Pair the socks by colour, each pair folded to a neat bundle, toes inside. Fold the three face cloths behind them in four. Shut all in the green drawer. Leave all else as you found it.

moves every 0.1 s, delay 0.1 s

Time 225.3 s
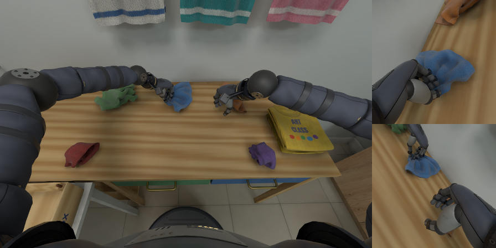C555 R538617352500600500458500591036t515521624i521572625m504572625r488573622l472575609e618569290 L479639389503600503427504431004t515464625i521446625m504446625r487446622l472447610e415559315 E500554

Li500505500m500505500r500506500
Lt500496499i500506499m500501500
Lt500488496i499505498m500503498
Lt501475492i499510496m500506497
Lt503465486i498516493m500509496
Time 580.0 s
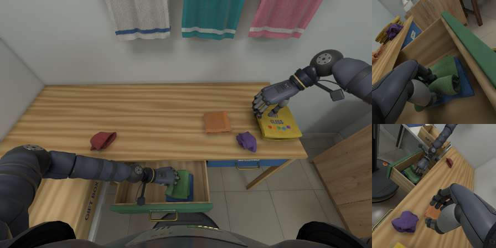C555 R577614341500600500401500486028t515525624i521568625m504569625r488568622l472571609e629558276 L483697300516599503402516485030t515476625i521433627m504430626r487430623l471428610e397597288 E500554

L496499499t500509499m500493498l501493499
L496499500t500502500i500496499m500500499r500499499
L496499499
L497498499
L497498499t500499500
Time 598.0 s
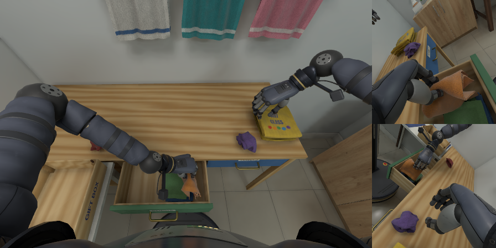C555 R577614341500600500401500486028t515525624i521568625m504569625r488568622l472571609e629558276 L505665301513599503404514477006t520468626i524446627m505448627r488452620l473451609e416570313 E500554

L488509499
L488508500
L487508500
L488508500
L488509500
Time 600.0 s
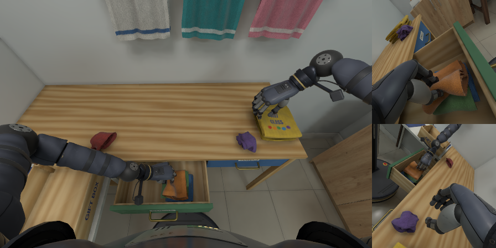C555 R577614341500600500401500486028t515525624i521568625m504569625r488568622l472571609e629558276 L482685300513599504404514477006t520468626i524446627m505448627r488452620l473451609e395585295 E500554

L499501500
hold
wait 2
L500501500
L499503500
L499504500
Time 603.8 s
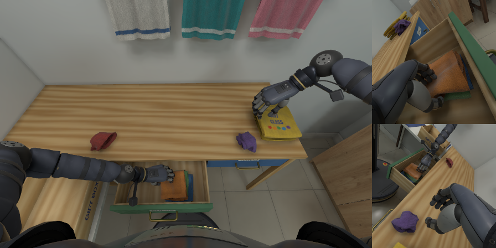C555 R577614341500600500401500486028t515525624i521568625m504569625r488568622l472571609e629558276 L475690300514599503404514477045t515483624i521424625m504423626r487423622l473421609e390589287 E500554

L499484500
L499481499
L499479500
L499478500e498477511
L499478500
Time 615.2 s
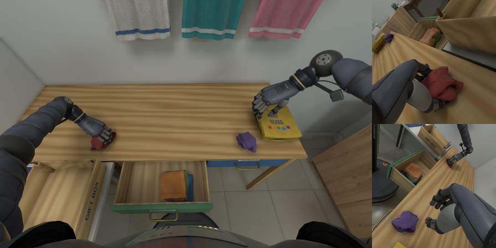C555 R577614341500600500401500486028t515525624i521568625m504569625r488568622l472571609e629558276 L396667345500600500409500542047t515485624i521425625m504422625r487426622l472425609e392588290 E500554

Lt500499500i500499500m500501500r500497500l500496500
Lr500497500
hold
Li500499500
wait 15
Lt500495500i500505500m500505500r500505500l500504500
hold
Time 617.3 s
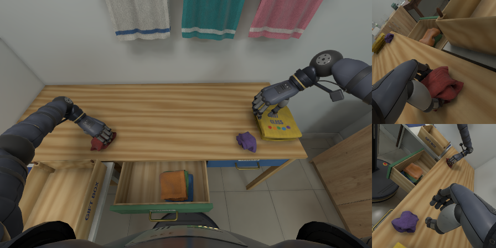C555 R577614341500600500401500486028t515525624i521568625m504569625r488568622l472571609e629558276 L396667345500600500409500542045t515483624i521424625m504423625r487423622l472421609e392588290 E500554

Lt500495500i500505500m500505500r500505500l500504500
Lt500496500i500504500m500504500r500504500l500504500
Lt499500500i500501500m500501500r500505500l500506500
Lt500496499i500503499m500501499r500506500l500507500
Lm500501499r500505500l500506500
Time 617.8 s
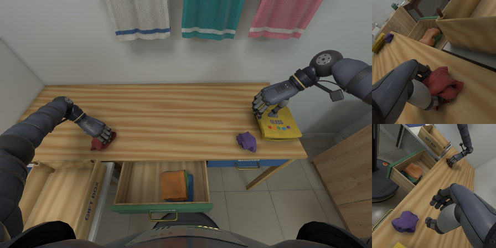C555 R577614341500600500401500486028t515525624i521568625m504569625r488568622l472571609e629558276 L396667345500600500409500542034t515478624i521430625m504429625r487431622l472429609e392588290 E500554

hold
Lt500498500i500501500m500501500
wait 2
Lt500499500i500501500m500501500r500501500l501501500
hold
Lt500499500i500501500
Li500501500r500501500l500501500
hold
Lr500501500
Lt500501500l500501500
hold
L500498500i500499501
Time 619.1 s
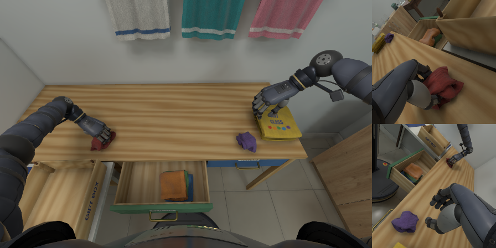C555 R577614341500600500401500486028t515525624i521568625m504569625r488568622l472571609e629558276 L396667345500600500409500542027t515475624i521434625m504432625r487437622l473436609e392588290 E500554

L500496500
L500494500t500501500
L500493500m500501501r500501500
L500493500
L500493500
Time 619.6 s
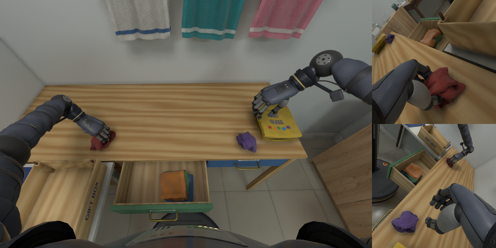C555 R577614341500600500401500486028t515525624i521568625m504569625r488568622l472571609e629558276 L396664345500600500409500542029t515476624i521433626m504432625r487438622l473436609e390586289 E500554

L499493499i500501500e494494499
L500493499
L500494500499500500500l500501500
L500495500
L500496500t500499501
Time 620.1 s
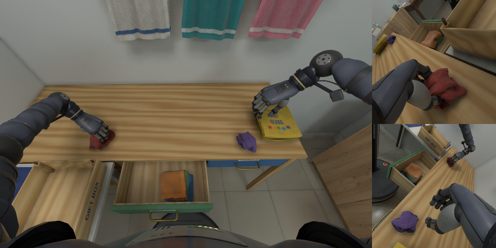C555 R577614341500600500401500486028t515525624i521568625m504569625r488568622l472571609e629558276 L396661345500600499409500542028t515476624i521433626m504433626r487438622l473436609e389584289 E500554

L500497500
Lt500499500r500501500
Lt500498500i500502500m500502500r500502500l500501500
hold
Ll500501500
Lt500498500i500502500m500501500r500501500l500502500
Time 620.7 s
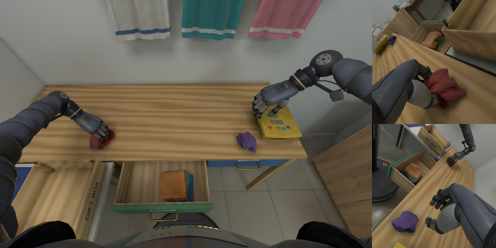C555 R577614341500600500401500486028t515525624i521568625m504569625r488568622l472571609e629558276 L396660345500600499409500542024t515474625i521435626m504434625r487440622l472438609e388584288 E500554

Lm500501500r500502500
L500498500m500502500l500502500
L500496500t500498500i500501500r500502500
L501493499i500502500l500501500
L501491499500499500500m500501500l500501500
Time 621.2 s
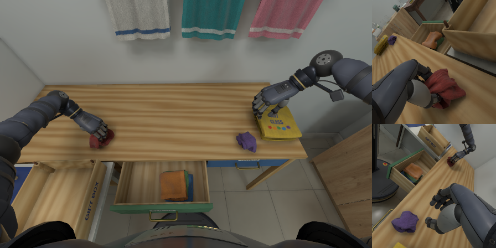C555 R577614341500600500401500486028t515525624i521568625m504569625r488568622l472571609e629558276 L396659345500600500409500542020t516472625i521437626m504436625r487442622l472440609e387583288 E500554

L501489499t499498500m500502500r500501500l500502500
L501489500501499500500i500501500r500502500
L502490500t500498500i500502500
L501490499500499500500t500498500m500502500r500502500l500501500
L501490499i500502499l500502500
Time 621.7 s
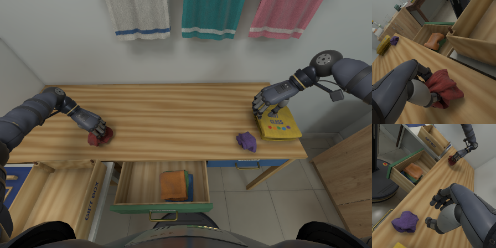C555 R577614341500600500401500486028t515525624i521568625m504569625r488568622l472571609e629558276 L397653345500600500408500540016t515470625i521439626m504439626r487444622l472442609e384581285 E500554

L501491500500499500500t500498499i500502499r500502500
L501493500m500501500l500502500
L501494500t500498500
hold
hold
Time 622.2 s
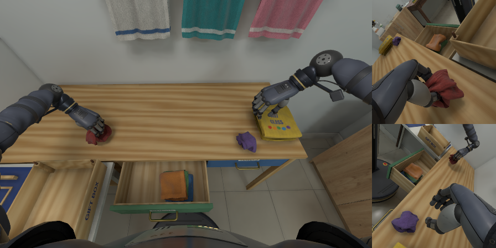C555 R577614341500600500401500486028t515525624i521568625m504569625r488568622l472571609e629558276 L397650345500600500408500539013t515468625i521441625m504440626r487446622l472445609e382580284 E500554

Li500501500m500501500
hold
Lt500498499r500501500
Li500502500l500501500
Lm500501500
L500499500500499500500
L503499498500497500500
L506498496500495500500
L509497493500493500500
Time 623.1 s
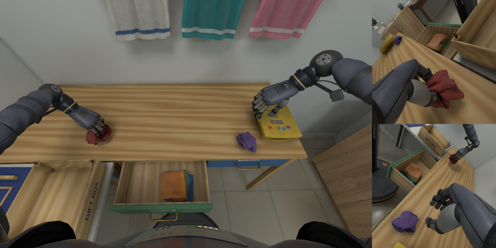C555 R577614341500600500401500486028t515525624i521568625m504569625r488568622l472571609e629558276 L399650344500600500407500536010t515467624i521442625m504441626r487447622l472445609e381579282 E500554

L511496492500491500500
L512496491500490500500
L513496492500490500500
L513497492500490499500
L512497492500489499500t500499500
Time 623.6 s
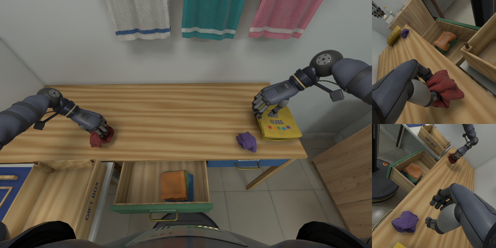C555 R577614341500600500401500486028t515525624i521568625m504569625r488568622l472571609e629558276 L405648340499600500402499519010t515467624i521442625m504441626r487447622l472445609e375578274 E500554

L512496492500489500500e490492486
L513496492500490500500e491491487
L513496492500490500500
L512497491500490499500
L512497491500490499500
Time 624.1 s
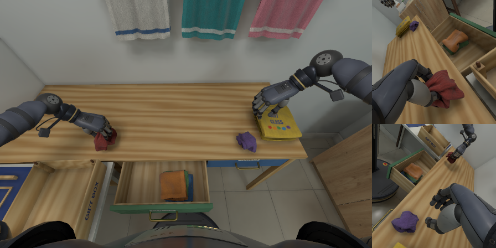C555 R577614341500600500401500486028t515525624i521568625m504569625r488568622l472571609e629558276 L412646335500600500400500499010t515467624i521442625m504441626r487447622l472445609e370574266 E500554

L512497492500490500500
L512497492500490500500
L512498491500490500500
L511498491500490500500
L510499491500489499500
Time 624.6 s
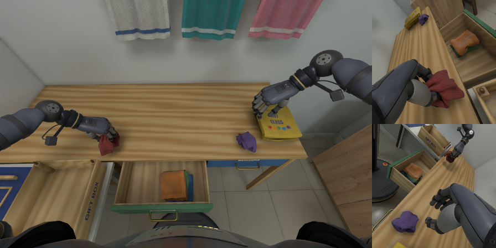C555 R577614341500600500401500486028t515525624i521568625m504569625r488568622l472571609e629558276 L418644331499600500402499481010t515467624i521443625m504441626r487447622l472445609e367571260 E500554

L510500491500489499500
L509500491500490500500
L509501491500490500500
L509501491500490500500
L510501492500490500500
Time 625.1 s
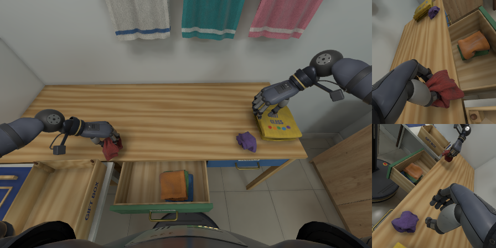C555 R577614341500600500401500486028t515525624i521568625m504569625r488568622l472571609e629558276 L423645326500600500407500462010t515467624i521443625m504441626r487447622l472445609e365568255 E500554

L509501492500490500500
L509502491500490500500
L509502490500490500500
L509501491500490500500
L509501491500490500500
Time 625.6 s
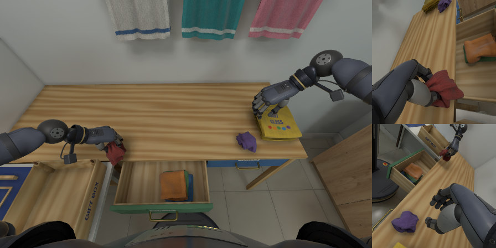C555 R577614341500600500401500486028t515525624i521568625m504569625r488568622l472571609e629558276 L428646322500600500416500446010t515467624i521443625m504441626r487447622l472445609e364565252 E500554

L509501491500490500500
L509501491500490500500
L509501491500489500500
L509501491500489500500
L509501491500490500500
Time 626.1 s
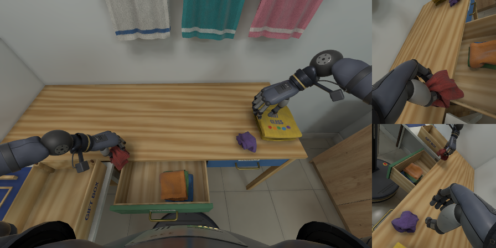C555 R577614341500600500401500486028t515525624i521568625m504569625r488568622l472571609e629558276 L433646317500600500428500431010t515467624i521443625m504441626r487447622l472445609e364564250 E500554

L509501492500490500500
L509502491500490500500
L509501491500490500500
L509501491500489500500
L509501491500489500500
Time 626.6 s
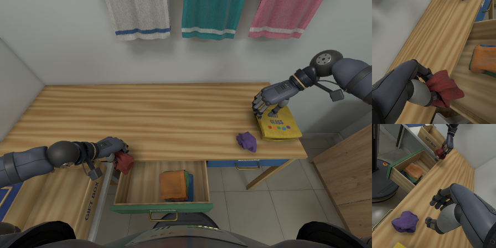C555 R577614341500600500401500486028t515525624i521568625m504569625r488568622l472571609e629558276 L437647312500600500442500418010t515467624i521443625m504441626r487447622l472445609e364566249 E500554

L509501492500490500500
L509501492500490501500
L509502491500490501500
L509502491500490500500
L508504492500489500500
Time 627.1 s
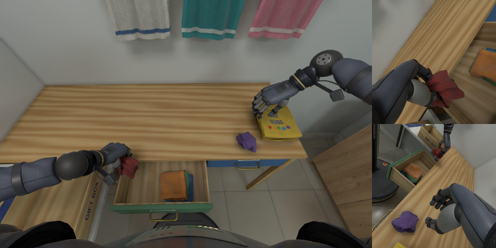C555 R577614341500600500401500486028t515525624i521568625m504569625r488568622l472571609e629558276 L442648307500600500459500409010t515467624i521443625m504442626r487447622l472445609e365571249 E500554

L508508492500489500500
L506515492500490500500
L506520493501491500500e507519503
L504525495501491500500
L503525496501492500500
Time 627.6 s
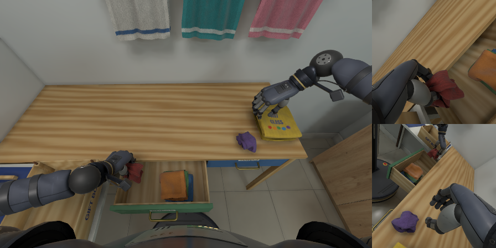C555 R577614341500600500401500486028t515525624i521568625m504569625r488568622l472571609e629558276 L445656304500600501476501403010t515467624i521443625m504442626r487447622l472445609e368581250 E500554

L502517497
L500506499
L499501500500499500500
hold
L500500500500500500500
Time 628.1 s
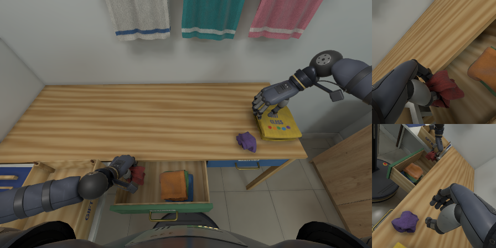C555 R577614341500600500401500486028t515525624i521568625m504569625r488568622l472571609e629558276 L446661303500600501481501402010t515467624i521443625m504442626r487447622l472445609e370585249 E500554

hold
hold
L501511499501497500500
L502523497501494500500
L502527496501493500500
L501524497501494500500
